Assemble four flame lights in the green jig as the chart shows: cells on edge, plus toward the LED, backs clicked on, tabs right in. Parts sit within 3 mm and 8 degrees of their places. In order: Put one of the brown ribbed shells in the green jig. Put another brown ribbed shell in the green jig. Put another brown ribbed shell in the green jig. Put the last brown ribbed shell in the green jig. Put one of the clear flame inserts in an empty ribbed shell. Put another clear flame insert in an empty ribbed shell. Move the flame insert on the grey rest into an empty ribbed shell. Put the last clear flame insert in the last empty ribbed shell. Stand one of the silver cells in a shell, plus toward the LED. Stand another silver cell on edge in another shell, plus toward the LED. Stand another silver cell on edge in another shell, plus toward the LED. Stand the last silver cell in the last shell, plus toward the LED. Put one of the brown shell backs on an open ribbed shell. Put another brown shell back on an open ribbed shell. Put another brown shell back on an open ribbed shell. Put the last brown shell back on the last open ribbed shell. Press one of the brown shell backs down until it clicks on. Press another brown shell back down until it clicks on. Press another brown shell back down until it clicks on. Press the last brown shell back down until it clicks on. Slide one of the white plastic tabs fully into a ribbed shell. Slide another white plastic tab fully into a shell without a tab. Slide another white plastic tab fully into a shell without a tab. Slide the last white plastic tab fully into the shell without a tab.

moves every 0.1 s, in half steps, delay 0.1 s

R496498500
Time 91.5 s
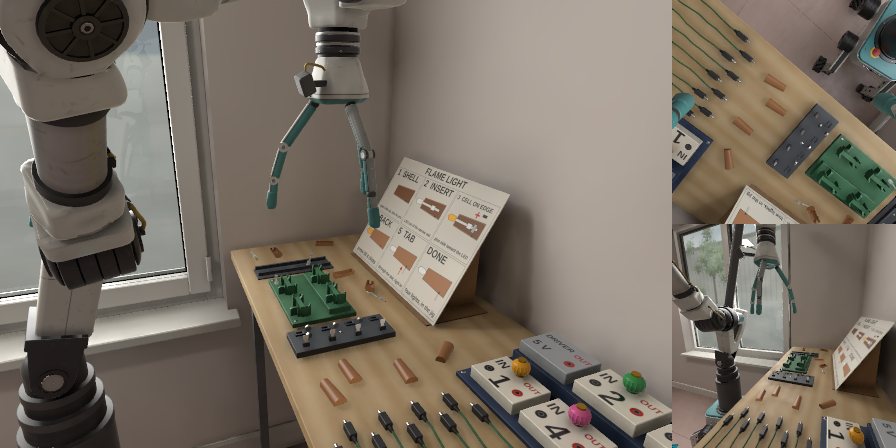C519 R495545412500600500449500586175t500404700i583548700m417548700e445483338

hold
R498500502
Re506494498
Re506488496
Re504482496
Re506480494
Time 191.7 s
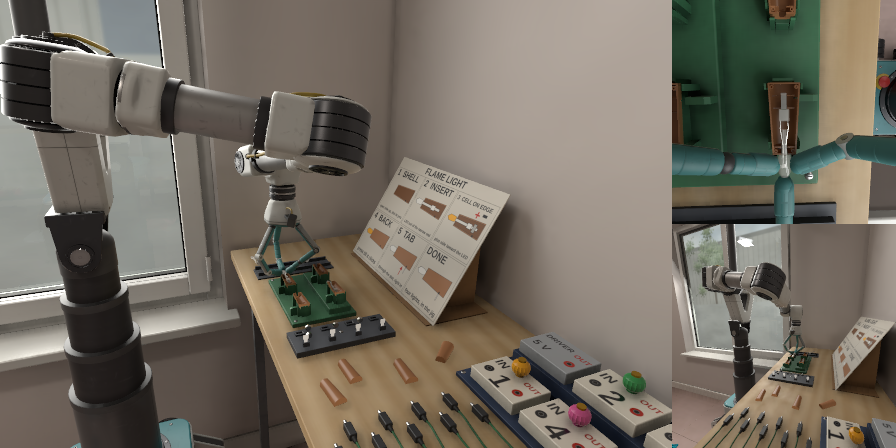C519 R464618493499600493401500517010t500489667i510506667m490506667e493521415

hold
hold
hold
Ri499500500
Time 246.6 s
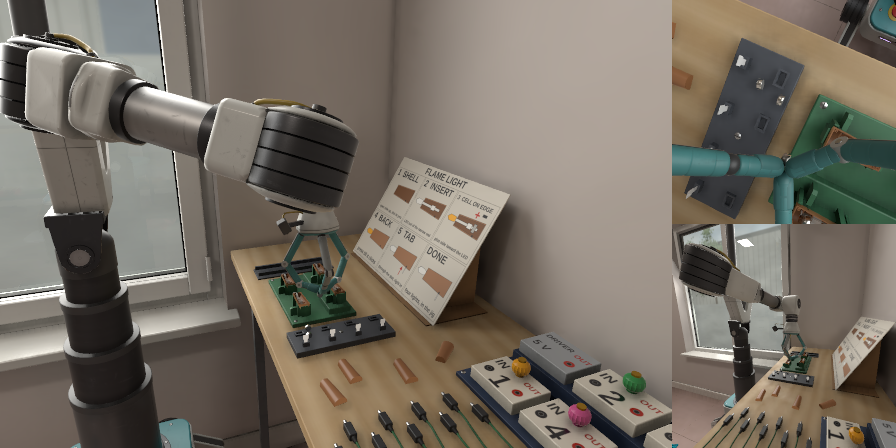C519 R487608452506599486476515596002t500493668i506505667m494503667e486521373

R465520529
R483510512
hold
hold
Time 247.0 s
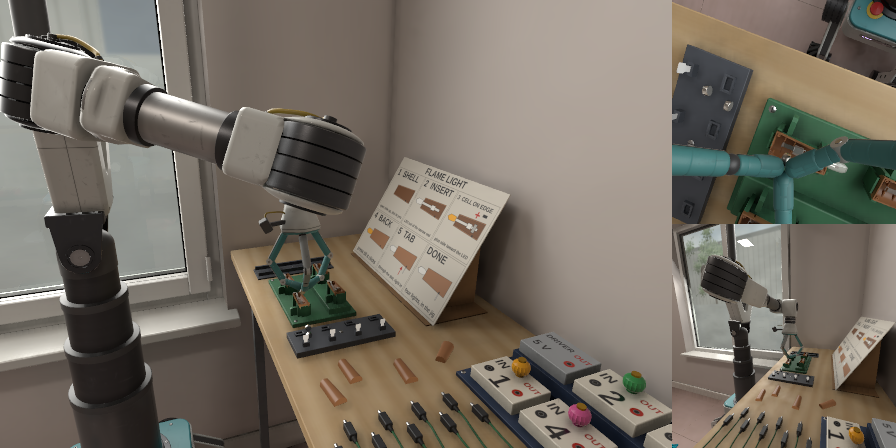C519 R479611459506599486479515597002t500493668i506505667m494503667e488524380

hold
R498506500498490500500
R498514500496482501500
R498520500496476501500
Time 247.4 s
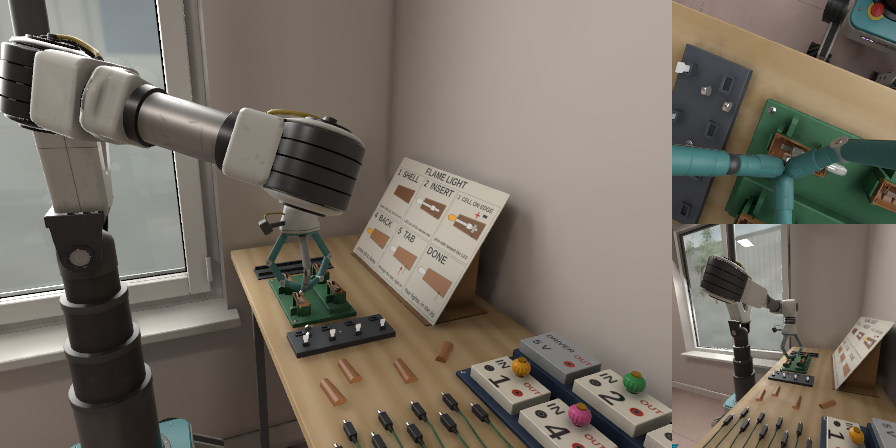C519 R479612459506599485476516596002t500493668i506505667m494503667e488524380

R500518502496476501500
R498514500496482501500
R498510502
R498508502
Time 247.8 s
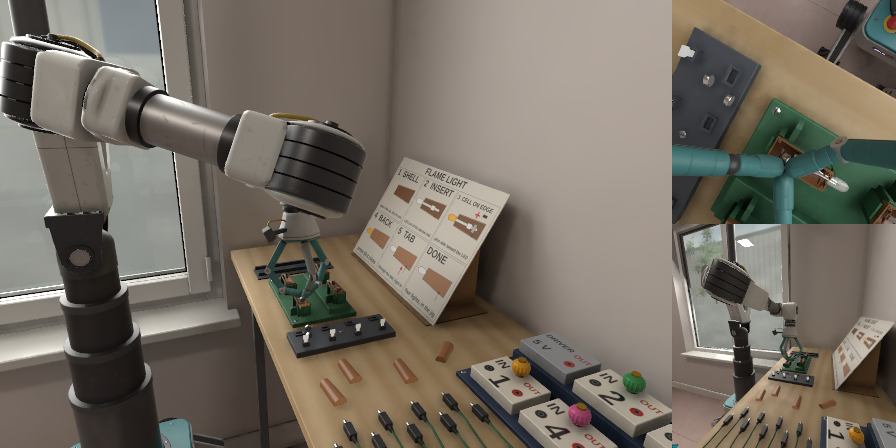C519 R479615458507598484464518592002t500493668i506505667m494503667e488526382

R498506502
hold
R496500502
hold
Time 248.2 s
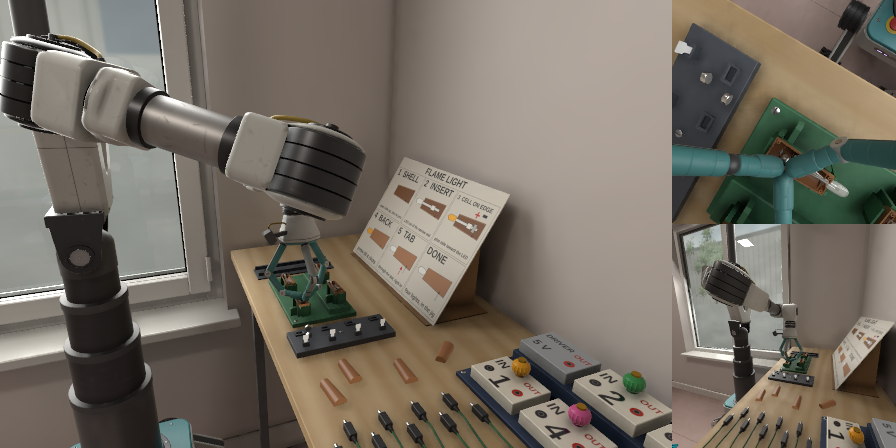C519 R479617459507598484464518591002t500493668i506505667m494503667e488526382

hold
hold
Ri500499500
Rt500501500
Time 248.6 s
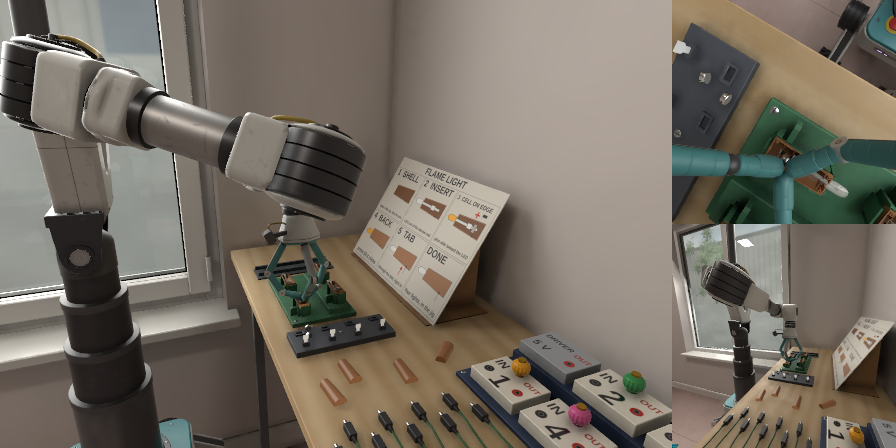C519 R479617459507598484464518591002t500493668i506505667m494503667e488527383

Rt500499500i501500500m499500500
Rt500498500i501501500m499501500
Rt500497500i502501500m498501500
Rt500496500i503502500m496502500
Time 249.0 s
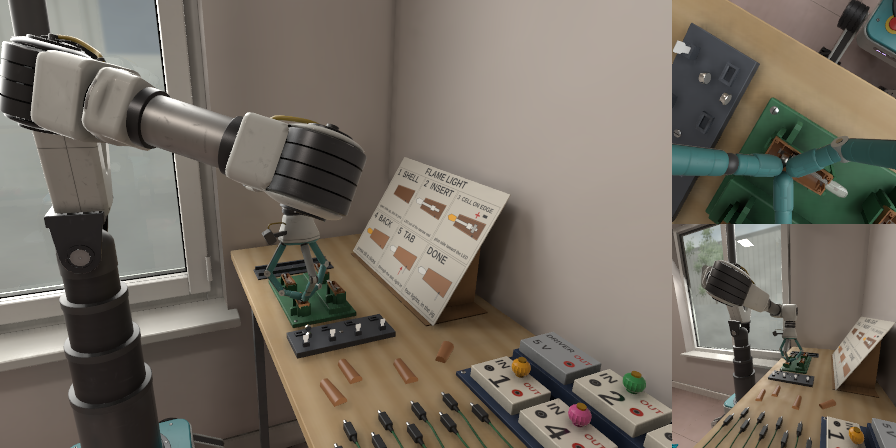C519 R479617459507598484464518591004t500491668i507505667m493503667e488527383

Ri503501500m497502500
hold
R498496500
R498480500
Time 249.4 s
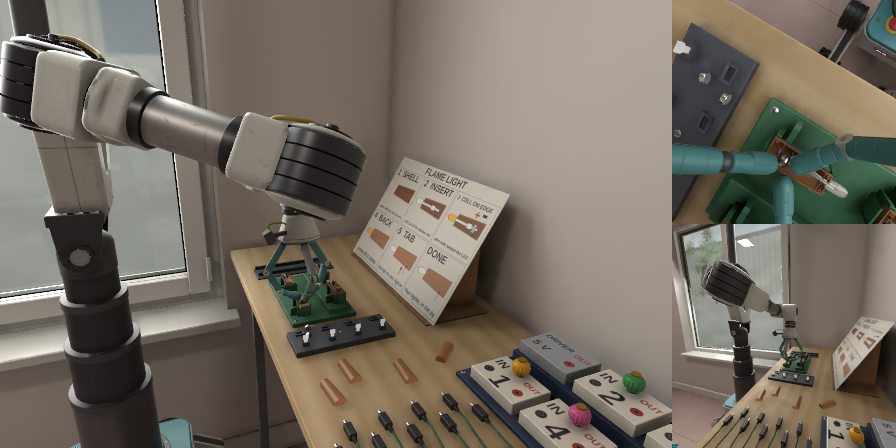C519 R479617459507598484464518591011t500488668i510506667m490505667e488527383

R498464500
R498464502t500500499
hold
hold
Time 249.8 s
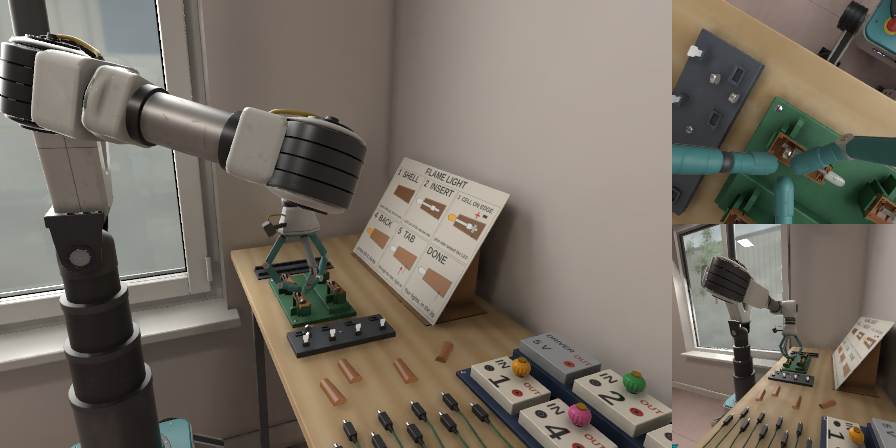C519 R479612459507598484464518591011t500488668i510506667m490505667e488524382

hold
hold
R502502482502504500500
R507508459502508500500
R511514432504514499500
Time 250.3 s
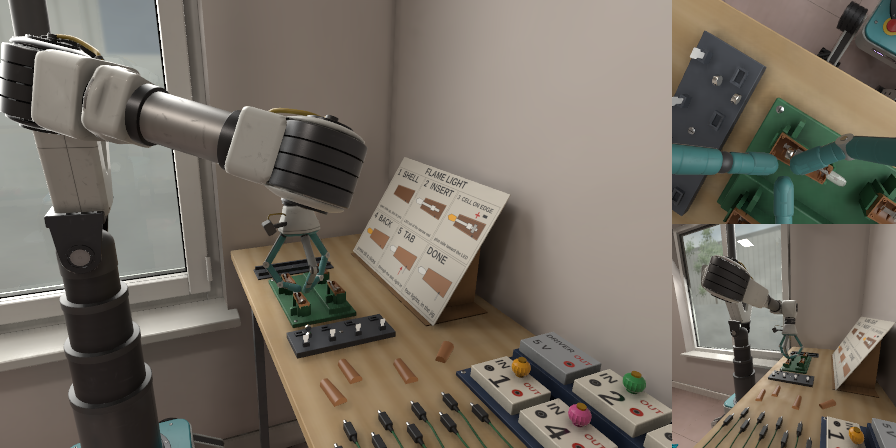C519 R480612457507598484465518592011t500488667i510506667m490506667e488524381

R513516418504516499500
R514516422502516498500
R510512436502512498500e469488433
R505506463e481490460
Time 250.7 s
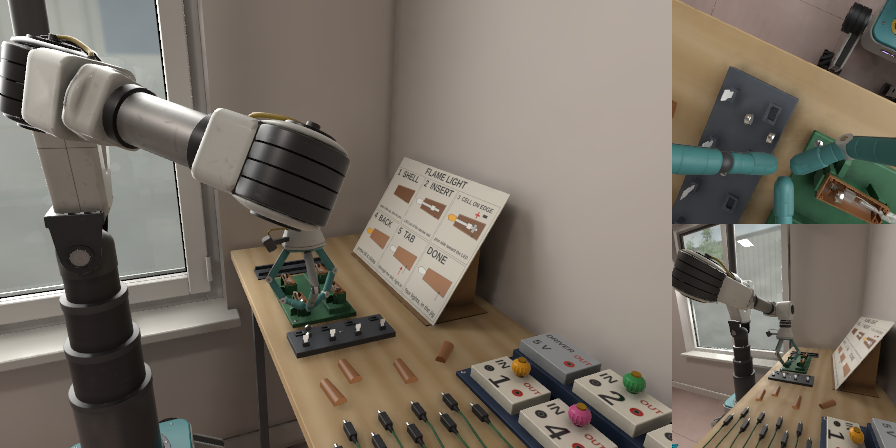C519 R482615444506599485473516595011t500488667i510506667m490506667e483524367

R502500486500504500500
hold
hold
R498498500
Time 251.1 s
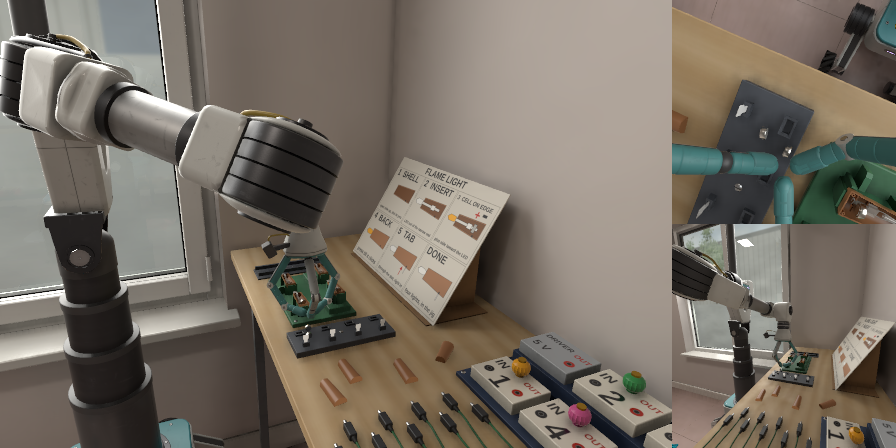C519 R483616441506599485476516596011t500488667i510506667m490506667e481523363

hold
hold
hold
R498500500
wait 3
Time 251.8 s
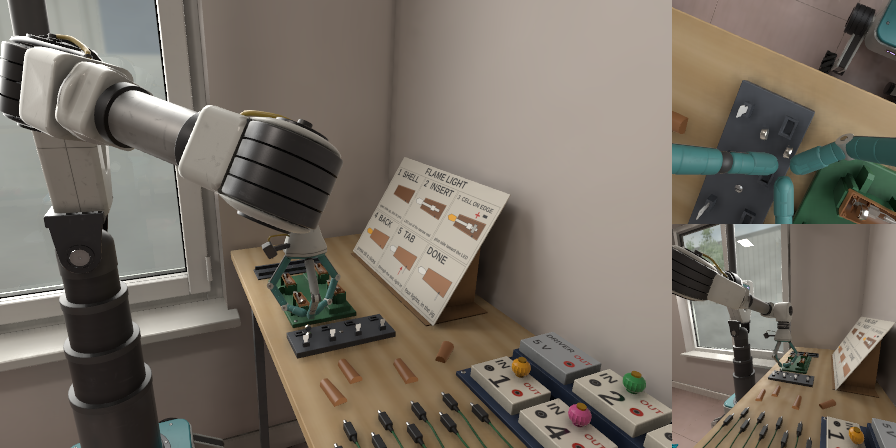C519 R483616441506599485476516596011t500488667i510506667m490506667e481523363

R498508500500506500500
R498518500500510500500
R498524502500512500500
R498524502
R498516502
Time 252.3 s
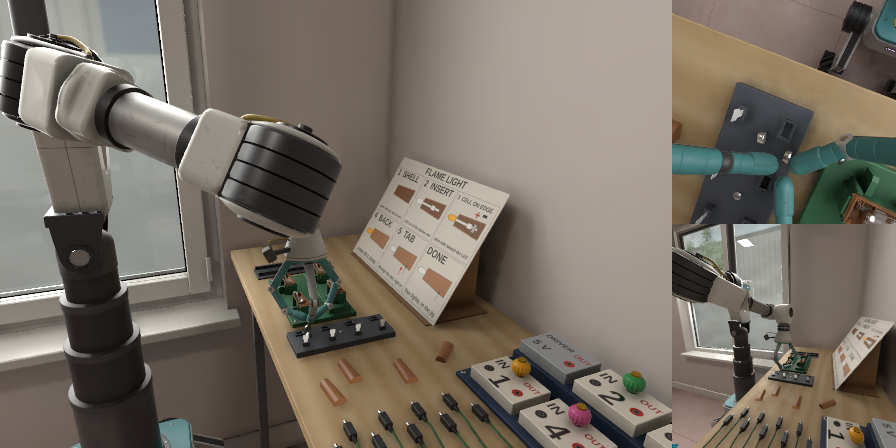C519 R483619441505599485480516597011t500488667i510506667m490506667e480524363

hold
hold
hold
hold
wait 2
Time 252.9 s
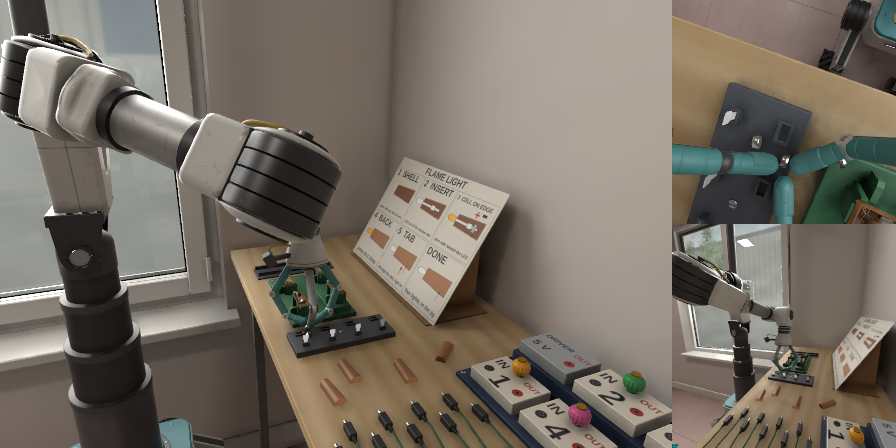C519 R483621441505599485481516597011t500488667i510506667m490506667e480526363

R498496502
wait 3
Rt500502500i498498500m503499500
Rt500505500i496497500m504498500
Rm504498500
Rt500505500i496498500m504497500
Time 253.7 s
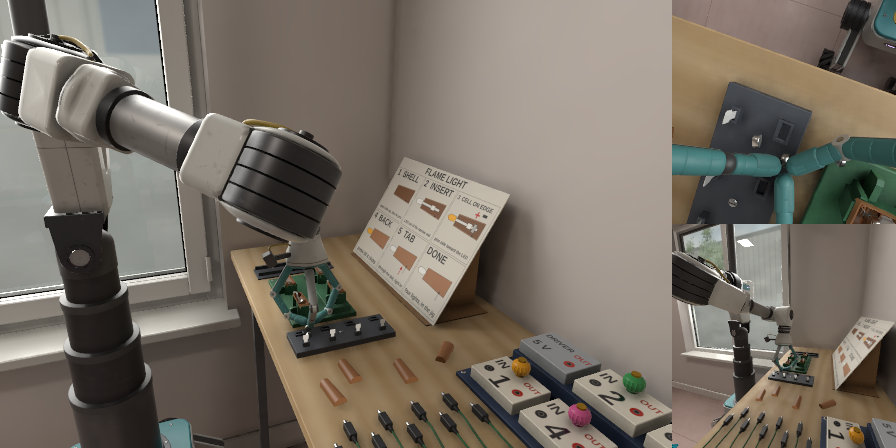C519 R483621441505599485481516597004t500492667i507504667m493504667e480526364

Rt500500501i500499500m504497500
Rt500500499i500499499m500500499
R498496502
R495474507t500502499i498499499m501500499
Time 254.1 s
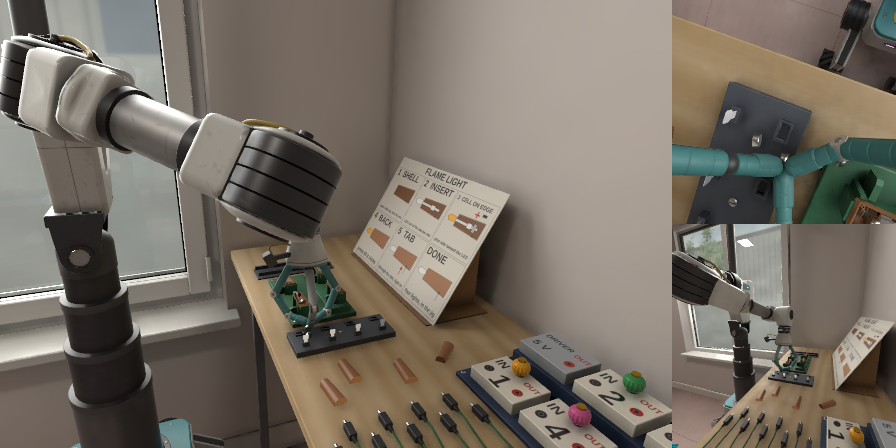C519 R483621441505599485481516597002t500492668i507504667m495503667e480526364

R492450517
R484430544
R476426576
R464446612e546492603
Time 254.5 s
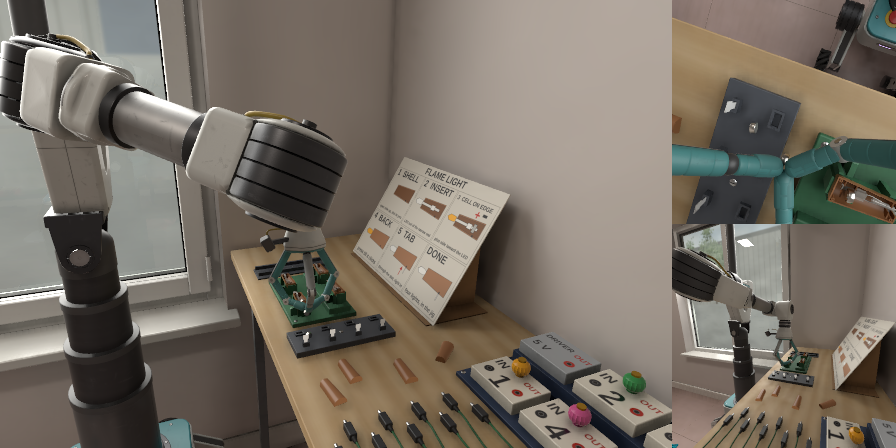C519 R482613445505599485481515597001t500492668i506504667m495503667e482523365

R457470635500498500500e547502633
R450494646
R452506641500498500500
R461514616
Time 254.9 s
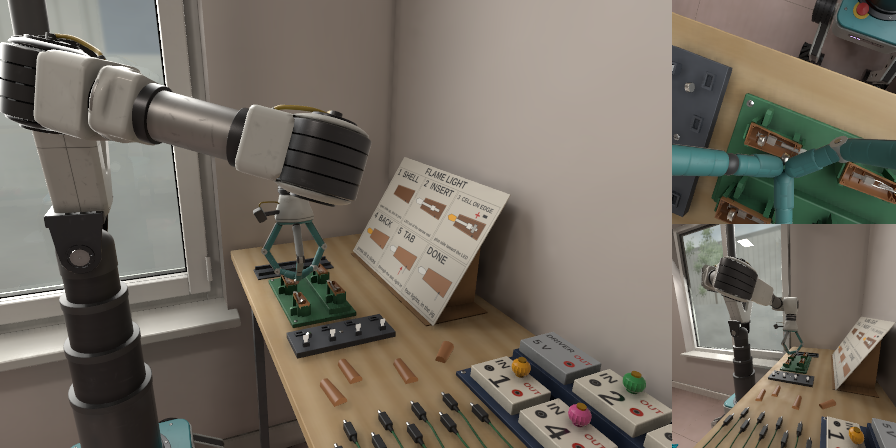C519 R475608468505599485481516597001t500492668i506504667m495503667e490523387

R471520584
R482516547
hold
hold
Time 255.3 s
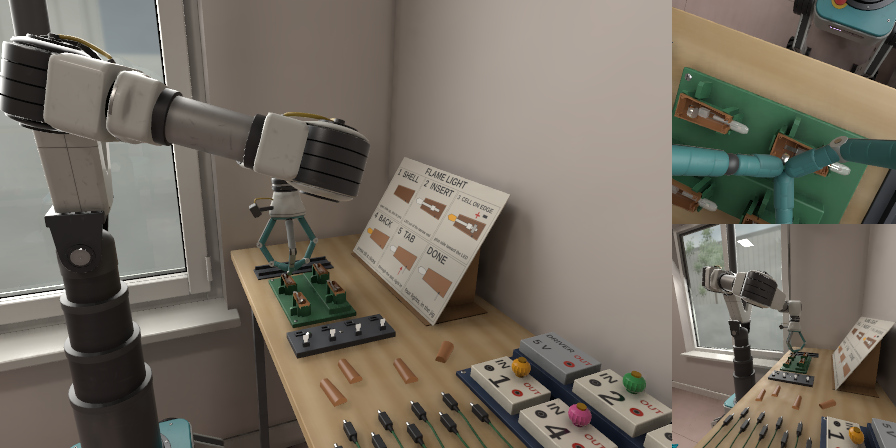C519 R470611482505599485480516597001t500492668i506504667m495503667e491528405

hold
R498498502
R496498502500498498500
R498506502500494500500
